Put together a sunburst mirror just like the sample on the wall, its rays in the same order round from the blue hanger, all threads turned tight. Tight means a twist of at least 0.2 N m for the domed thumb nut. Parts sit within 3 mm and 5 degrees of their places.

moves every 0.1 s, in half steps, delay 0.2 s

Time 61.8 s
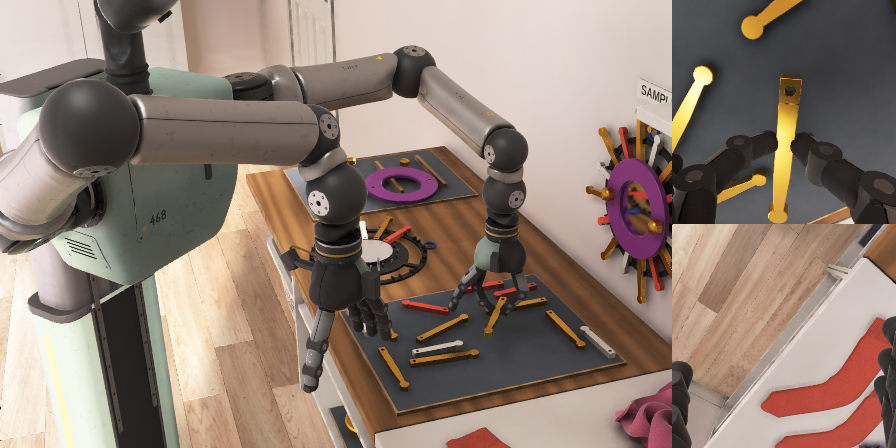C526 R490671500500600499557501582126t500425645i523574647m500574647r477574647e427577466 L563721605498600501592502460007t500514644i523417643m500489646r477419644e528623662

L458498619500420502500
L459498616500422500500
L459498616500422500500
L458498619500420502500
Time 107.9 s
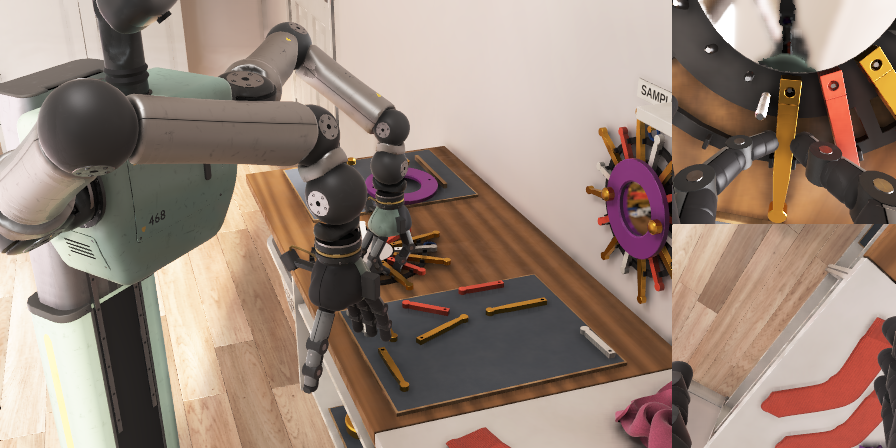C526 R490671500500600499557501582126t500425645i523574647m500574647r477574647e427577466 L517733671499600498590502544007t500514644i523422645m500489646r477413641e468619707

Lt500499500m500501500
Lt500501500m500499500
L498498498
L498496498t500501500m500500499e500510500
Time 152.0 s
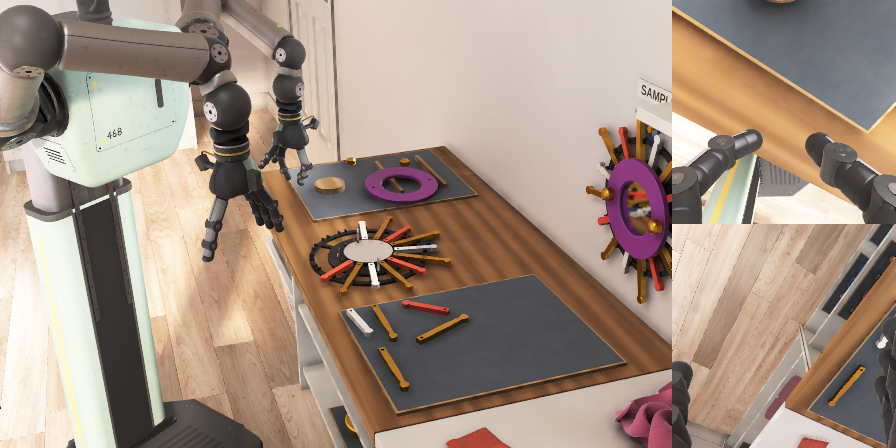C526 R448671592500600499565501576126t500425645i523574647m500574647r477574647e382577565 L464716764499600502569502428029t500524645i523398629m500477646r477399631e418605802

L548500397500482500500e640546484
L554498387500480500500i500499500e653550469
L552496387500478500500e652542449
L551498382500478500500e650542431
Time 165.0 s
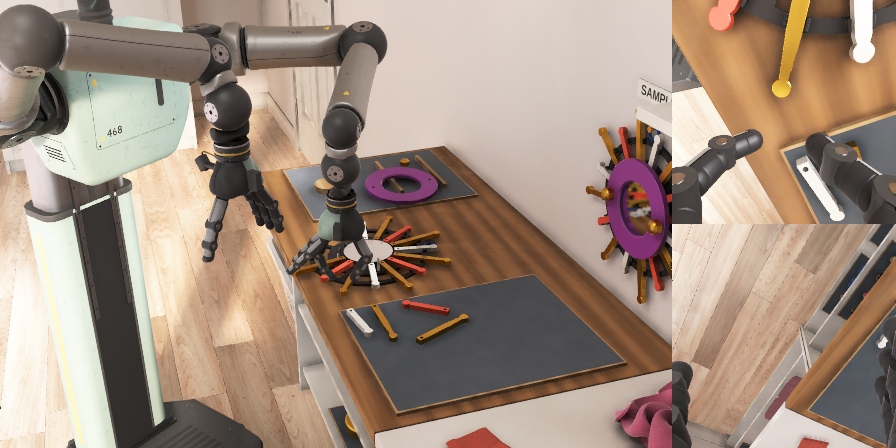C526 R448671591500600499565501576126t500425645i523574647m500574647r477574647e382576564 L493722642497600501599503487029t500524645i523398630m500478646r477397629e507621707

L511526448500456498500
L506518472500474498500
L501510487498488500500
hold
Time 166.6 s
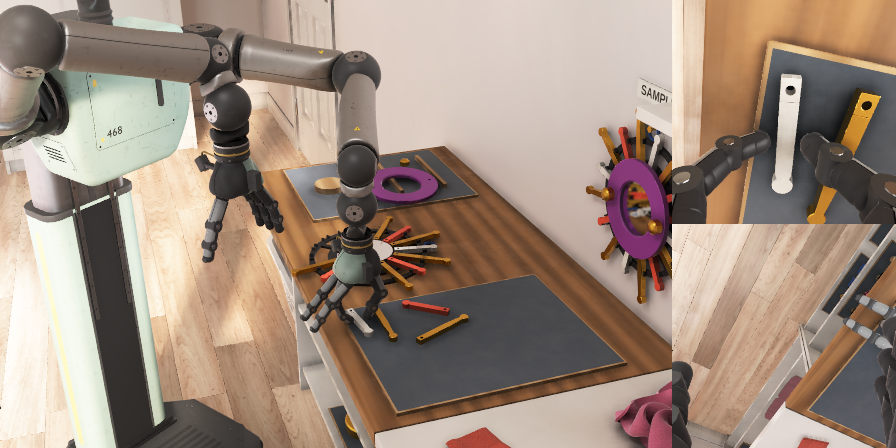C526 R448671591500600499565501576126t500425645i523574647m500574647r477574647e382576564 L499732621498600500592502539020t500520644i523398629m500483645r477399630e503631688

L498500500t500505502m500491503r500497498
hold
Lt500501501m500501500
L500500502t500497501m500505500
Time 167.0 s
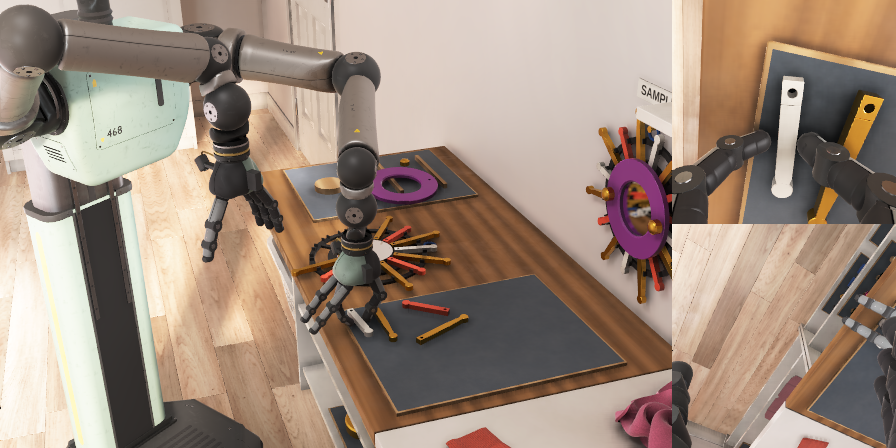C526 R448671591500600499565501576126t500425645i523574647m500574647r477574647e382576564 L499733621498600499592502538019t500519644i523398629m500482646r477397629e502631688

L502500502
Lt500496500m500505500
Lt500496500m500505500
Lt500496500m500505500
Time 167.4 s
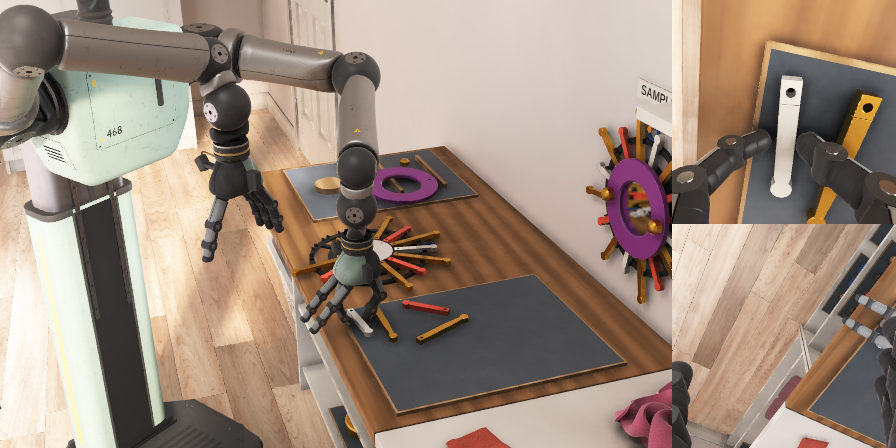C526 R448671591500600499565501576126t500425645i523574647m500574647r477574647e382576564 L499733621498600500592502539015t500517645i523397629m500484647r477397629e502631688

Lt500498500m500502500
Lt500496499i500502502m500507497r500501501
Lt500492496i500505504m500514493r500504504
Lt500488494i500506505m500519490r500508506
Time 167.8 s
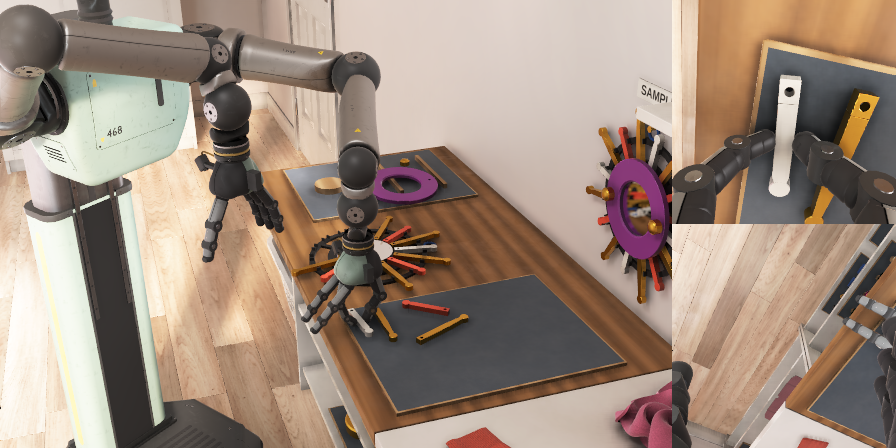C526 R448671591500600499565501576126t500425645i523574647m500574647r477574647e382576564 L499733621498600500592502539010t500515645i523397629m500487647r477397629e502631688

Li500506505m500518492r500508506
L496500501t500488495i500506505r500506505
L497498503i500506505r500507505
L497488503500502500500i500507505m500518492
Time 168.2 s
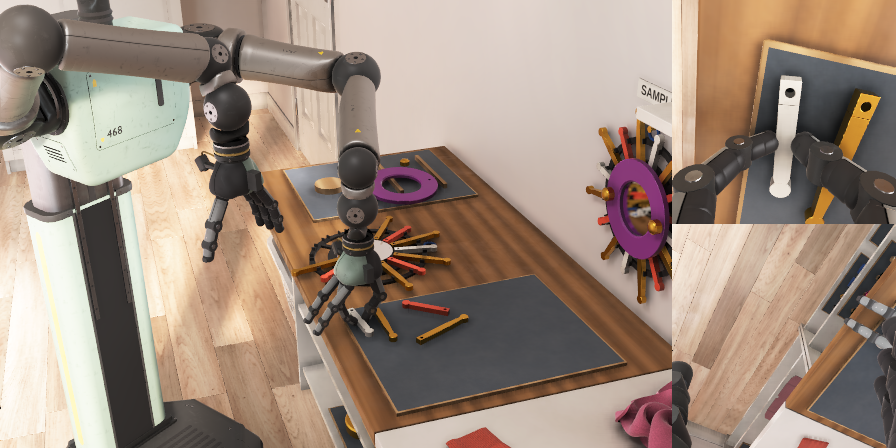C526 R448671591500600499565501576126t500425645i523574647m500574647r477574647e382576564 L499733621498600499592502539008t500514644i523402633m500489646r477403634e502631688

L497476507500504500500i500507504r500507504
L494456520500516500500i500507504r500507504e507464515
L489444540500532500500i500507504r500507504e513444530
L481454562500550500500i500507504r500507504e515446548
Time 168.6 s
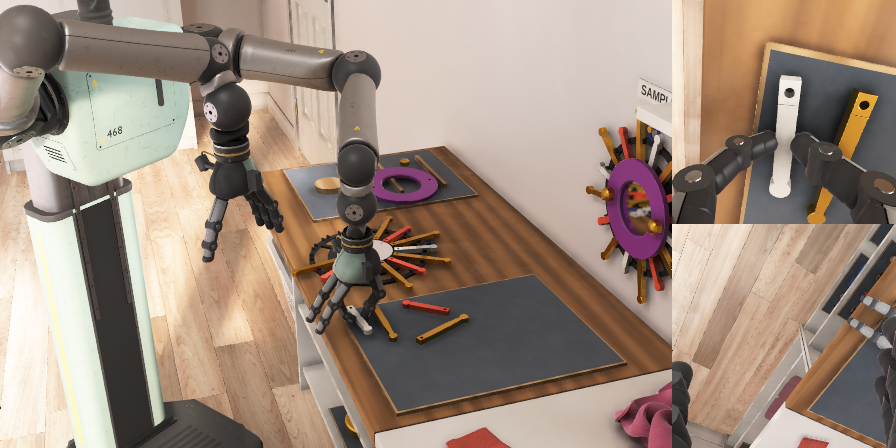C526 R448671591500600499565501576126t500425645i523574647m500574647r477574647e382576564 L499731621498600499593502537007t500514644i523410639m500489646r477411640e503630689

L478472583500566500500
L473486598500576500500
L472496611502582500500i500503501r500502501
L469498616502582500500
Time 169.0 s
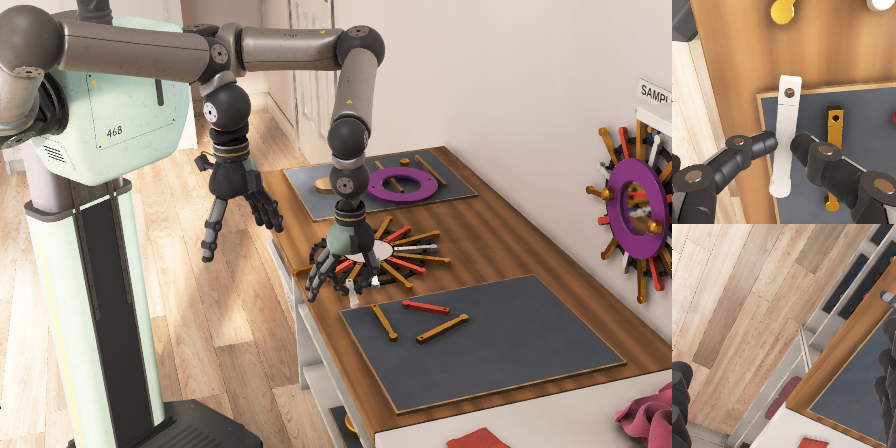C526 R448671591500600499565501576126t500425645i523574647m500574647r477574647e382576564 L496722633498600500600502503007t500514644i523418643m500489646r477419644e506619700

L469500616500580500500
L471500613500580500500i500502501r500501500
L469500616502582500500
L470498612502582500500
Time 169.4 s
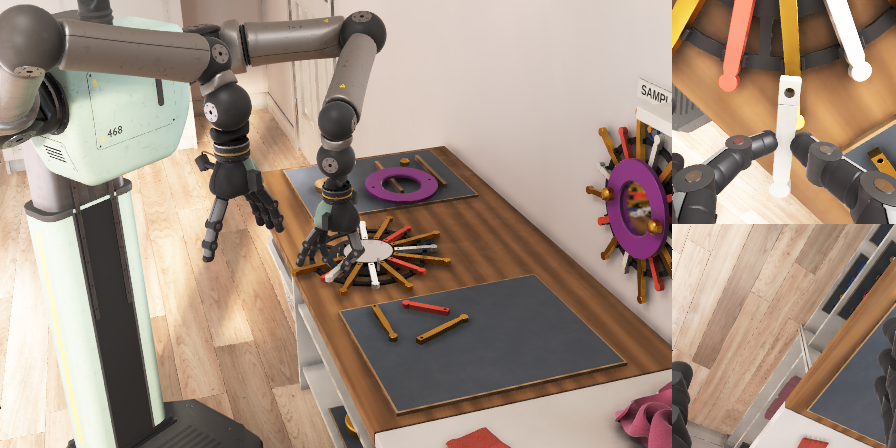C526 R448671591500600499565501576126t500425645i523574647m500574647r477574647e382576564 L490721658498600501584502445007t500514644i523421645m500489646r477420645e508617721

L471498605502580500500r500501500
L475500588500572500500
L479506568500560500500
L488520544502538500500
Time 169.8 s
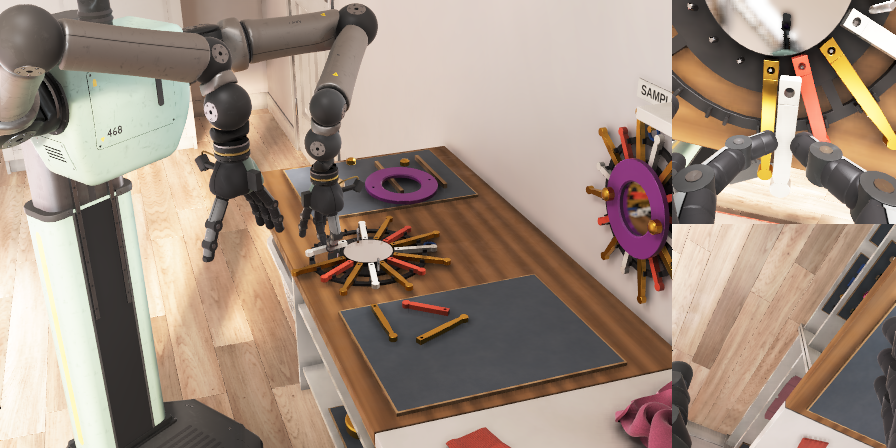C526 R449671592500600499565501576126t500425645i523574647m500574647r477574647e382576564 L484721682499600502538502407007t500514644i523423645m500489646r477421645e504618743

L493530524502522500500
L496530509
L497522503
L496510501
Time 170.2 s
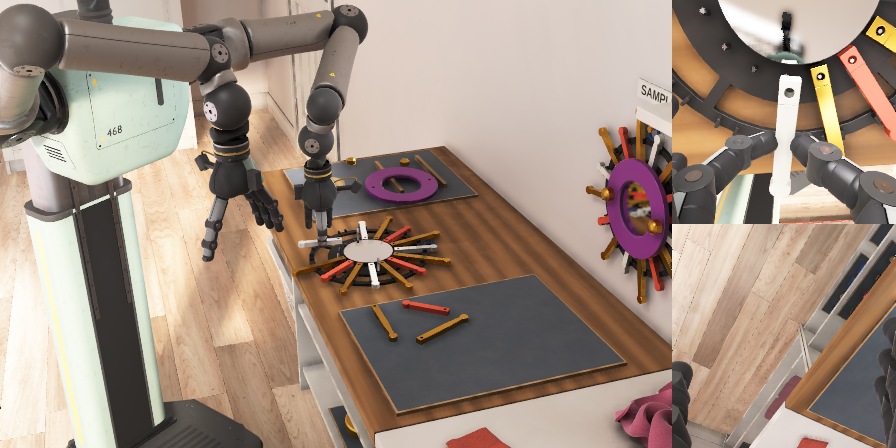C526 R448671592500600499565501576126t500425645i523574647m500574647r477574647e382576564 L481726693500600502506502400007t500514644i523423645m500489646r477422645e500621753

hold
L498498498
hold
hold
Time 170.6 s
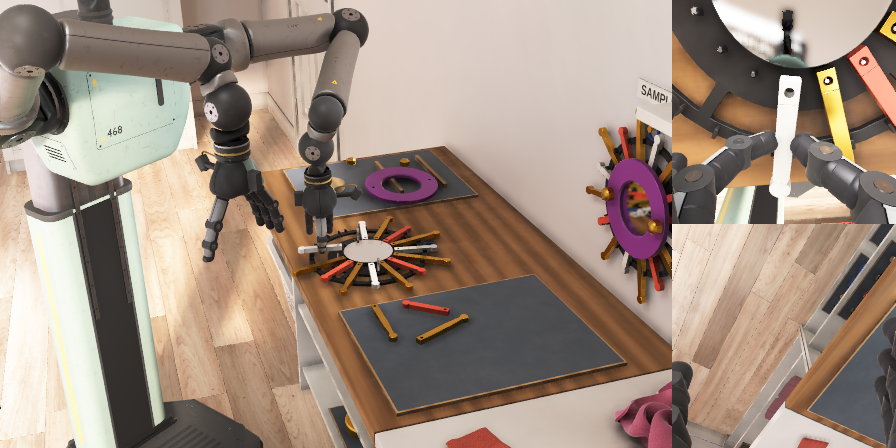C526 R449671591500600499565501576126t500425645i523574647m500574647r477574647e382576564 L481729693500600503506503400007t500514644i523423645m500489646r477422645e500623753

hold
L498502500
L498508498
L496510499
L496508501e500512500
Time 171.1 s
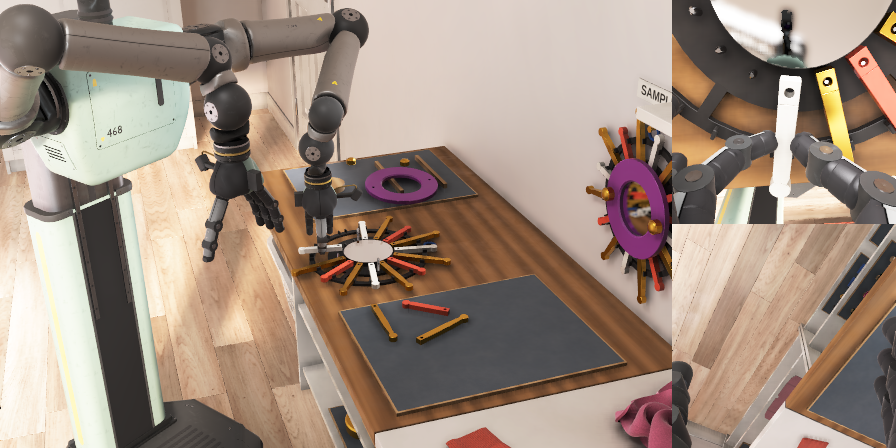C526 R449671591500600499565501576126t500425645i523574647m500574647r477574647e382576564 L481729693500600502506502400007t500514644i523423645m500489646r477422645e500623753

L498506500
L498508500
L498508498
L498506498
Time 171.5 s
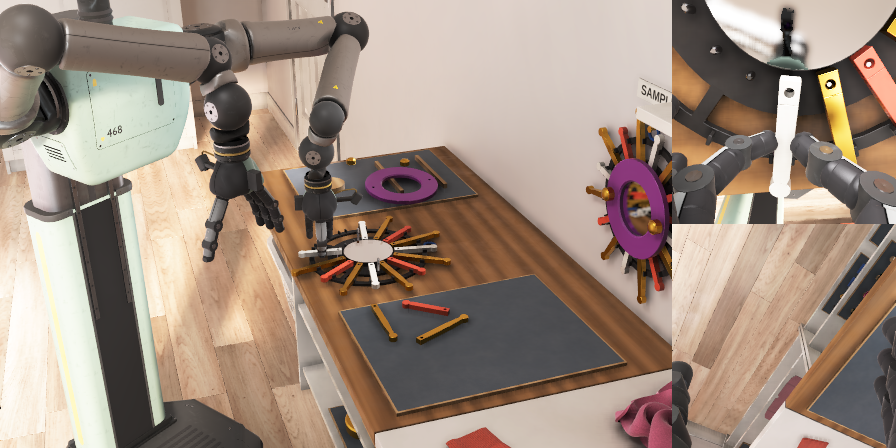C526 R449671591500600499565501576126t500425645i523574647m500574647r477574647e382576564 L481732693500600502506502400007t500514644i523423645m500489646r477422645e500625753

L498504498
hold
L500502500
hold
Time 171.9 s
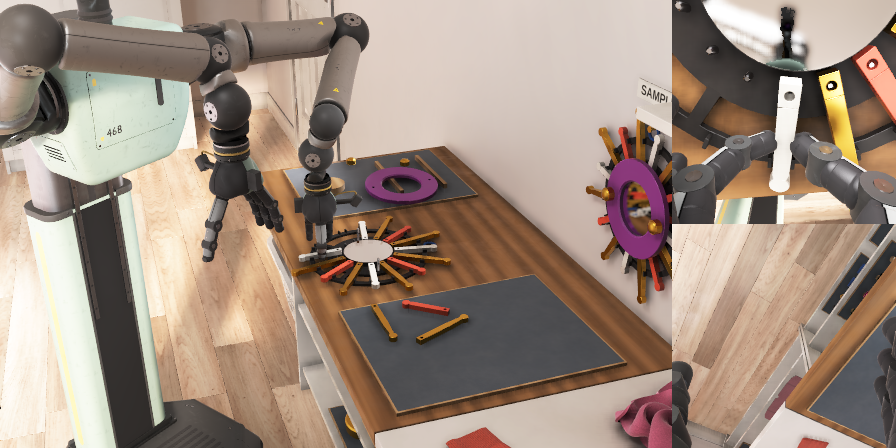C526 R448671591500600499565501576126t500425645i523574647m500574647r477574647e382576564 L481733693500600503506503400007t500513644i523423645m500488646r477422645e500625752

hold
L498502500
L498502502
hold
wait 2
